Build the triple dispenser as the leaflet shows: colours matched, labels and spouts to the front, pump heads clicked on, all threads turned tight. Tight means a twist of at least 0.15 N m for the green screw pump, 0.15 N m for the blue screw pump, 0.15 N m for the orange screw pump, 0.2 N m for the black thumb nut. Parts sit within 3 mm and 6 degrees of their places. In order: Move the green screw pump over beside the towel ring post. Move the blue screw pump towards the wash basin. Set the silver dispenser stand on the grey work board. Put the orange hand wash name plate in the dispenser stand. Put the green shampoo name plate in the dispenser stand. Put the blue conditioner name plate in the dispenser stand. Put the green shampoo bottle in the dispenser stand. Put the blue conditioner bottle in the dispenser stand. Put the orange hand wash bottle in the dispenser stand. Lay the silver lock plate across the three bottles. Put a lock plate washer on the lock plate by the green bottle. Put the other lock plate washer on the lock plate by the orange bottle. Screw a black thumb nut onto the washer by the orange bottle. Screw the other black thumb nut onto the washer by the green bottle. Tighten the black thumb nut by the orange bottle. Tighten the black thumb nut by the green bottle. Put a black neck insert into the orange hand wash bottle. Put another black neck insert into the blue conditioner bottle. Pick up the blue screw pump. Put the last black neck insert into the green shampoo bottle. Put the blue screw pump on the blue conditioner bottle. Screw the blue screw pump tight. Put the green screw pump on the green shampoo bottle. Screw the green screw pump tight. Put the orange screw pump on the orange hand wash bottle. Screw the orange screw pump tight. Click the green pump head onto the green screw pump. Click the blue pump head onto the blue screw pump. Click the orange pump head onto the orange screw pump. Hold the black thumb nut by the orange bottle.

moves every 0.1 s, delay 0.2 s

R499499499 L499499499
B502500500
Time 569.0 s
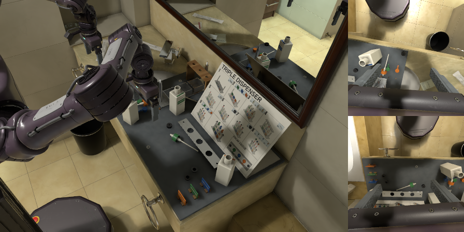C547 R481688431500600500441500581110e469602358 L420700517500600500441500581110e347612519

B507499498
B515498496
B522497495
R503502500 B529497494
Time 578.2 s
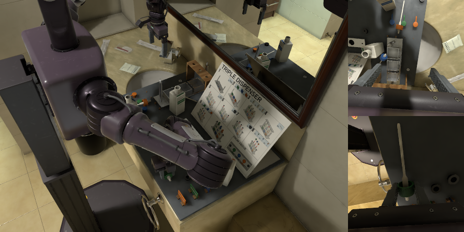C547 R500762407501600498590500543035e526654351 L488700538500600500450500586110e416612548

R499508499500499500500
hold
R499500500
hold
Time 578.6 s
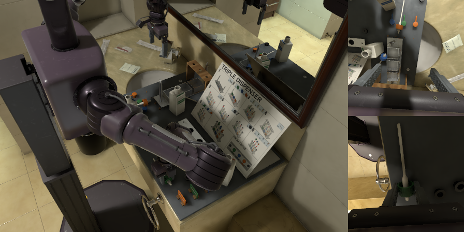C547 R500766406501600498586500550034e525656350 L488700539500600500450500586110e417612548

R499500500500500500512
hold
hold
hold
hold
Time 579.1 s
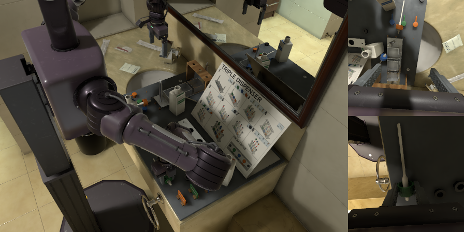C547 R500766406501600498586500550034e525656350 L488700538500600500450500586110e416612548

hold
hold
hold
R499500500
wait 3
R499488500 L505506497499502501460
R502476500500500499500 L513513493498505502460
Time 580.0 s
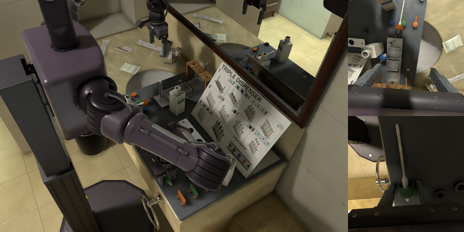C547 R500766406501600498586500550046e526656350 L488700539500600500450500586110e416612548

R513467500500500498500 L523522489497509503460
R525461498500500496500 L531530486496512504460e548509486
R537460497499500494500 L535535484495513504460e553513481
R545462496499500492500 L536535483495514504460
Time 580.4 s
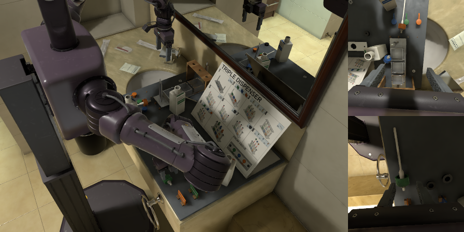C547 R504755407504600498586498550046e524652347 L496708535495600496459501591086e426614547

R549462496499500492500 L536535483495514503460
R549462496499500492500 L535535484494513503464e549535472
R548462496498500492500 L534536485494513503500
R547462497498500492500 L532538486494512503500
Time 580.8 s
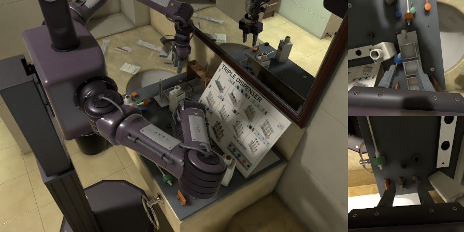C547 R524738405515599497586489551046e520644339 L513724528487599490479507597039e449622537

R545464497499500492500e499485501 L524538489495509501500
R539469497499500492500e500484501 L514537493497506500500e523544466
R527476499499500494500 L505528498
R516485500499500497500 L499517500500501499500
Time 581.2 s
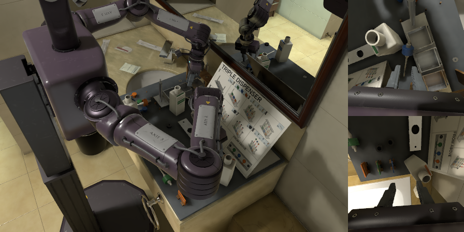C547 R545722403526596496584480551046e517639336 L526741522481597484494515599024e467639520

R507492500500500498500 L497507501
hold
L498499500
hold
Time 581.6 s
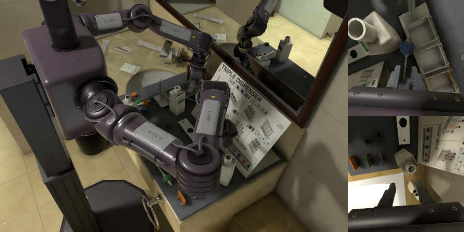C547 R552716403530595495583476551046e517637336 L527748521481597484496516599024e470648515

hold
hold
hold
R498499501 L496498500
L495498500
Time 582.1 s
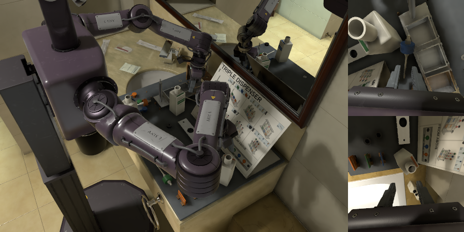C547 R552717403530595495583476551046e517637336 L527748521481597484496516599024e470649514

R498499501 L495498500
hold
hold
hold
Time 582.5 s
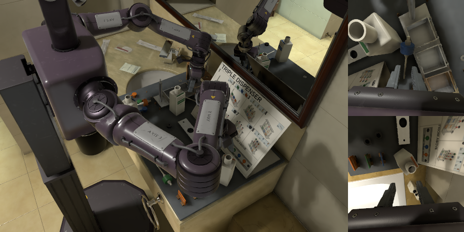C547 R552717403530595495583476551046e517637336 L526747521481597484496516599024e470648516

L496509498500500501500
L494519496500501502500
L493524495
L493524495501500501500
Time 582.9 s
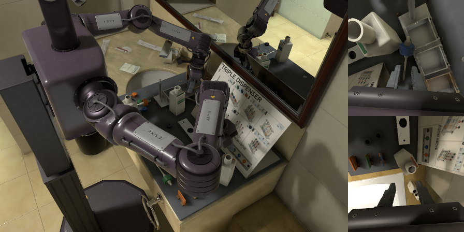C547 R551717403530595495583476551046e517637336 L526750521480597484496516599024e470649515

L493521496
L494515497
L495507499500500499500
L496501499
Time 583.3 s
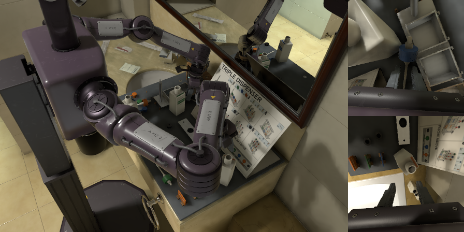C547 R552717403530595495583476551046e517637336 L524760519478596485496515599024e471657510

L497499500
hold
L497499500500500500476
hold
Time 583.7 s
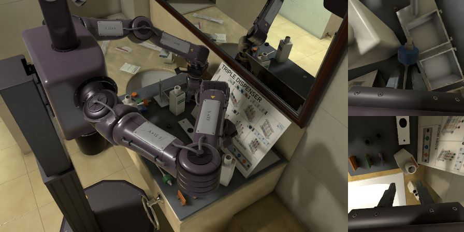C547 R551717403530595495583476551046e517637336 L524762519479597485496515599024e471658511

hold
hold
hold
hold
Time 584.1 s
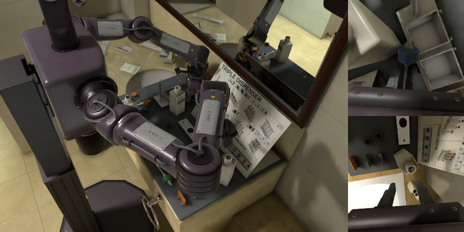C547 R552717403530595495583476551046e517637336 L524762519479596485496515599017e471659510

hold
hold
L497497500
L497490500
L495481502500499499500
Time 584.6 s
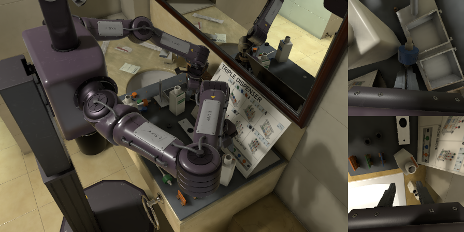C547 R552717403530595495583476551046e517637336 L524762519479596485496515599003e471659510

L488473507501496498500
R498498501 L481468514502493496500
L474471521503490492500
L469478526504488490500
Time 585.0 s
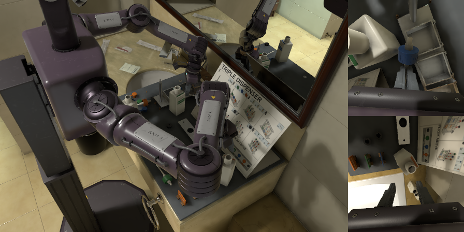C547 R552717403530595495583476551046e517637336 L520751522483598486491513599003e464647526

L466487529504486489500
L464497531503484488500
L464510531502483487500
L465522530502484488500
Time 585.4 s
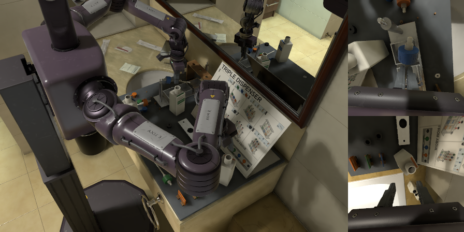C547 R551716403530595495583476551046e517637336 L508745534500599490475510596003e444642544

L469528528501486489500
L474528524500488490500
L480525517500492492500
L488522510500495495500
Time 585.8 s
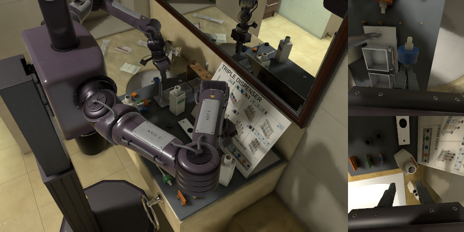C547 R551716403530595495583476551046e517637336 L494755547520598494455514588003e418647555

L494519504e502507499
L497515501e508504499
Re501497502 L499509499
L500503499
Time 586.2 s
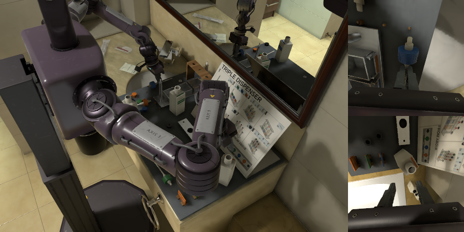C547 R551716403530595495583476551046e517636336 L489764551526596495450517585003e411651556

hold
hold
hold
hold
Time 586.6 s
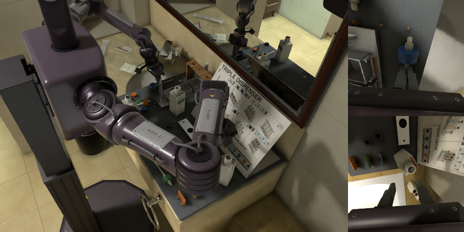C547 R551716403530595495583476551046e517636337 L489766551526596496450517585003e412652556

hold
L501499499
hold
L500500499
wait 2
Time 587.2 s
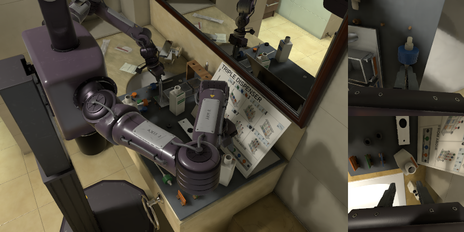C547 R551716403530595495583476551046e517636337 L490766551526597496450517585003e412652556

L499499500500500500513
hold
hold
L499499499
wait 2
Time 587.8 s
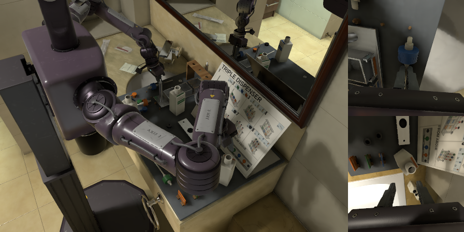C547 R551716403530595495583476551046e517636337 L490766551526597495450517585012e413652556

hold
hold
L497489500501502499500
L494479499501507498500
L494475495503522496500
